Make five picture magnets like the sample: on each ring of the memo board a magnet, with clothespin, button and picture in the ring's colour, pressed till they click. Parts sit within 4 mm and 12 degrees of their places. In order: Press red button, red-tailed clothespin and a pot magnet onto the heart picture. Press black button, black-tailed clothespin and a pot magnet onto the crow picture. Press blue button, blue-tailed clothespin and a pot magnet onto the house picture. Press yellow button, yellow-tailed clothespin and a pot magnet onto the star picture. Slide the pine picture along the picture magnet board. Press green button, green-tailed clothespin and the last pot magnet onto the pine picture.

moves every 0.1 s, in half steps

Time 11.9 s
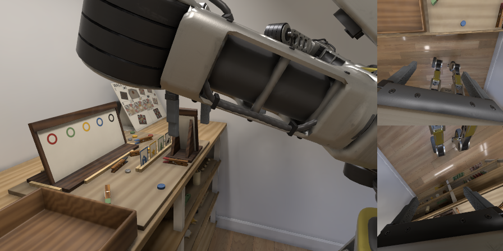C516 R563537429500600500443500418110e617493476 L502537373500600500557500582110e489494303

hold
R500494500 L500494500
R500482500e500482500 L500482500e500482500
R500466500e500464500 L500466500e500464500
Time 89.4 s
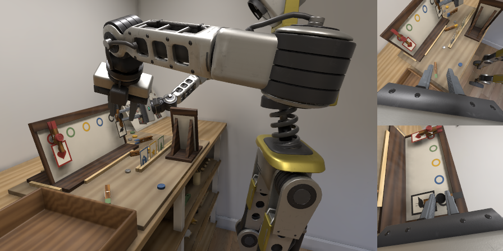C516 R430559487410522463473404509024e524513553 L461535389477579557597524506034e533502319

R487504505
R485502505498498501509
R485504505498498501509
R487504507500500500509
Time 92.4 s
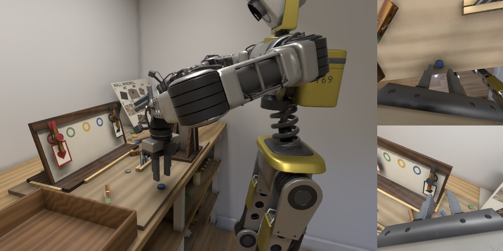C516 R443552500416555501482470594034e529507558 L481589413500600501563500577034e505516346

R524486513454542472500
R526486512454542472500
R526488512454542472500
R526488512454542472500
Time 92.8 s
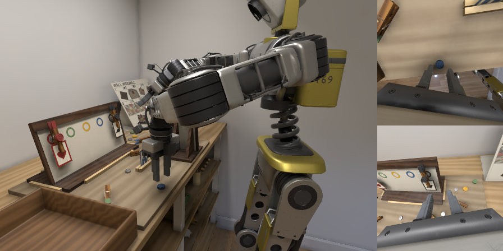C516 R449549502430572503511506599034e530505559 L481589413500600501563500578034e505516346

R525486510454542472500 L500500500
R526484508454542472500
R526484508454542472500
R526484508454542472500e514486510
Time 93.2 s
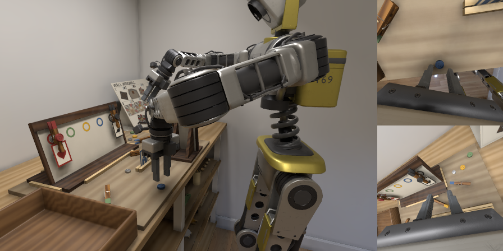C516 R454545504447585495545533583034e532504560 L481589413500600501563499578034e505516346

R525484506454542472500
R524482507455542474500
R525484504454542472500
R525482506452542472500
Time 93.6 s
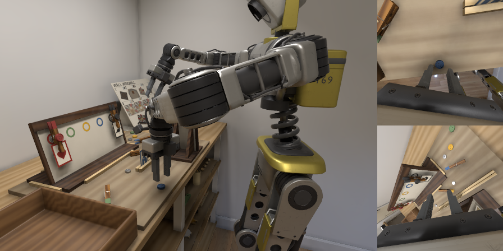C516 R460541506461590479575544550034e536502563 L481589413500600501563499578034e505516346

R523480505452542472500
R523480505454542472500
R523480505454540472500
R521478505455540474500
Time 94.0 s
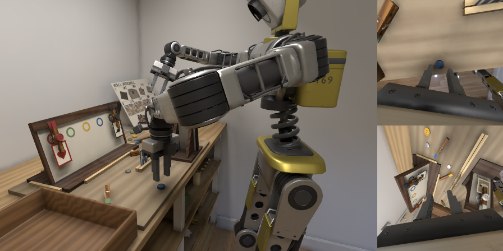C516 R464538506469587461591539513034e543503566 L481589413500600501563499578034e505516346

R517480505462534477500
R511486502471526483500
R506492500484514491500
R503498501495504498500
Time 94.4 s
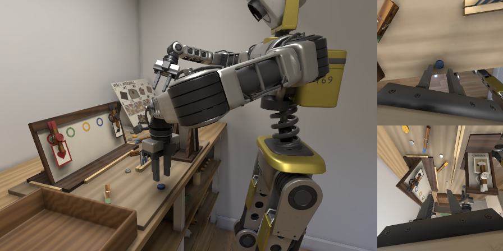C516 R468534507470579446595524482034e548503568 L481589413500600501563499578034e505516346

hold
R500500500500500500500
hold
L500502500
L500514500
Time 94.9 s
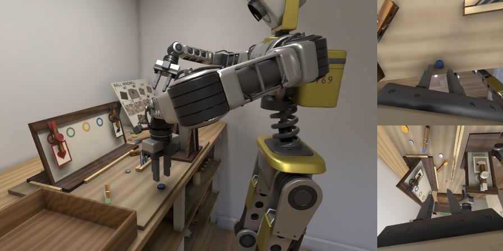C516 R468534507470578446595524482034e548503568 L481589413500600501563499578034e505516346

L499526498
L499528498
L500524500
L500518500
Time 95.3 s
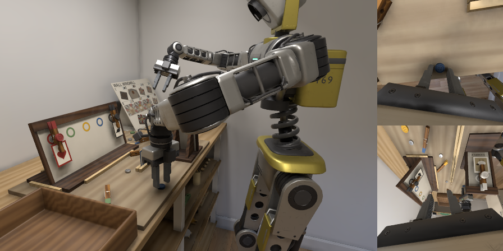C516 R468534507470578446595524482034e548503568 L481595413500600501563499578034e505519347

L500512500
hold
hold
hold
L500500500499500498466
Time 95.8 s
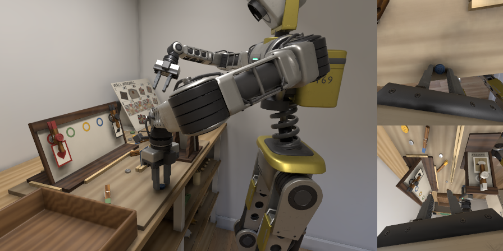C516 R468534507470578446595524482034e548503568 L481596413500600501563499578034e505520347

hold
hold
hold
L500492500
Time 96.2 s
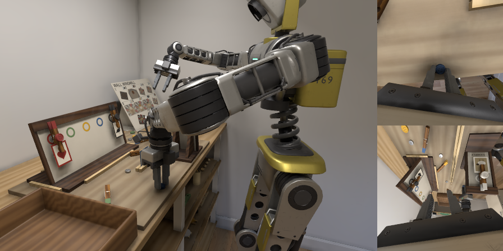C516 R468534507470578446595524482034e548503568 L481596413501600500563499577023e505520348

L500476500
L497462497500494500500e499478492
L494456489498486501500e500470487
L485452476500478500500
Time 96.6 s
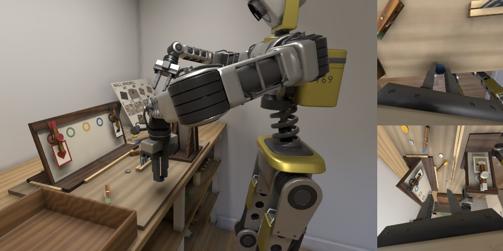C516 R468534507470578446595524482034e548503568 L480588411500600500558500582023e505516346

L473446461500476500500
L465442449500474500500
L463444443500476500500
L460448440500476500500
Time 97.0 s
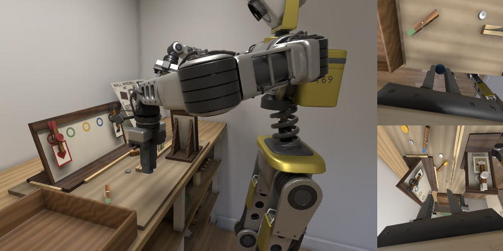C516 R468534507470578446595524482034e548503568 L473576400500600501541499591023e508510339

L459452438498474501500
L464462445497472499500
L472476457500470500500
L482488472500476500500
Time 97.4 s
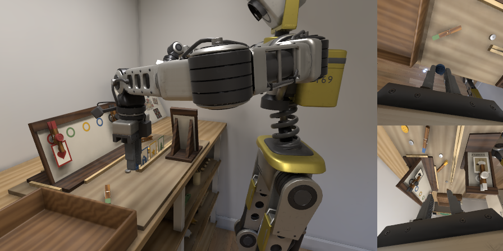C516 R468534507470578446595524482034e548503568 L466569390501600500524500597023e512506335

hold
hold
hold
hold
hold
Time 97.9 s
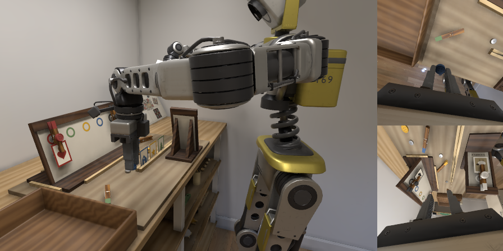C516 R468534507470578446595524482034e548503568 L465568388500600500519500598023e512506334

L500500500 B500500496
B500500487
B500500477
B500500468
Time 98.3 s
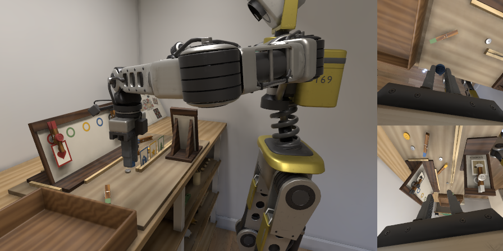C516 R470534511468578447595524478034e553503569 L463568393500600500523500597023e508506337

R501500502 L499500503 B500500459
B500500451
R503500501 B500500444
R503502501 B500500438
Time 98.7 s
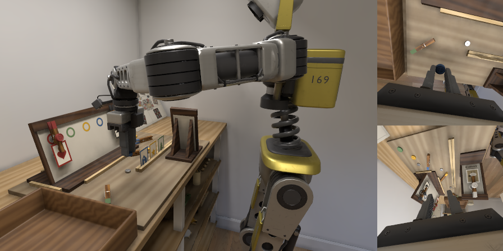C516 R484534529460578453590524463034e572503572 L457568413501600500539500592023e494506349

B500500432
L501500502 B500500427
B500500423
B500500420
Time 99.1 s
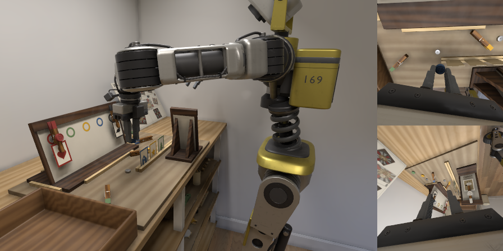C516 R506534549450578463579524444034e600503571 L454568442501600500558500581023e476506370

R501498502 B500500419
B500500418
R500500500 B500500419
B500500421
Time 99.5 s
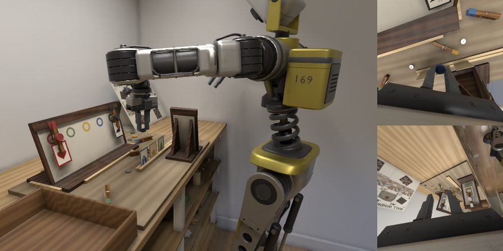C516 R534534564443578476563524426034e632503562 L458568473500600500576500565023e462506398

B500500424
B500500428
B500500433
B500500439
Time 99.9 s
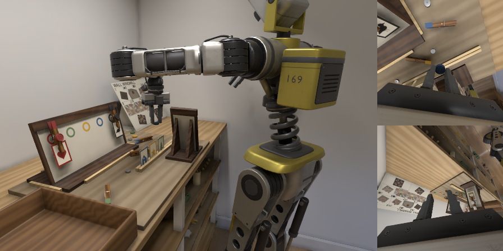C516 R562534571439578489546524414034e657503548 L468568498500600500588500547023e455506425

B500500445
L499500498 B500500453
R497500499 B500500461
L497500499 B500500470
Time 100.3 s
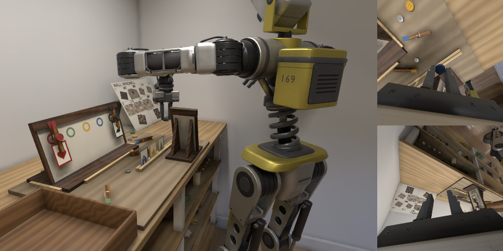C516 R579534572438578497534524409034e672503536 L476568513500600500594500535023e454506443

B500500479
B500500489
R498500501 L499500498
hold
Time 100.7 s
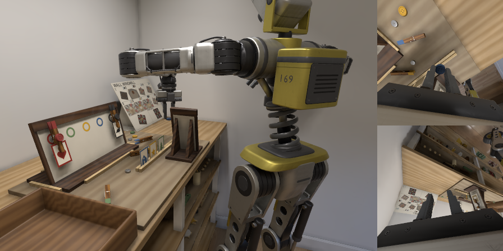C516 R583534572438578499531524408034e675503532 L478568516500600500595500532023e454506448

hold
L500500500
hold
hold
L479492501500484500500
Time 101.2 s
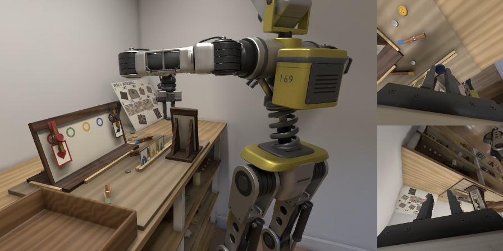C516 R583534572438578499531524408034e675503532 L478568516500600500594500533023e454506448

L456490501500470500500
L429508504500466500500
L410536504500466500500
L404554504500466500500
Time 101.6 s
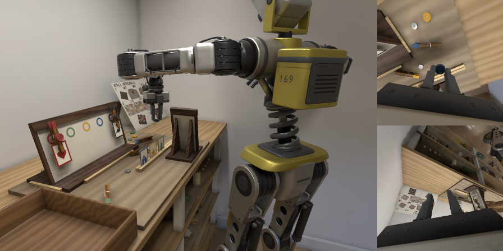C516 R583534572438578499531524408034e675503532 L461572516501600499583500556023e454507446

L412560503501466502500
L436560504501470502500
L460554501501474502500
L482532502501484502500
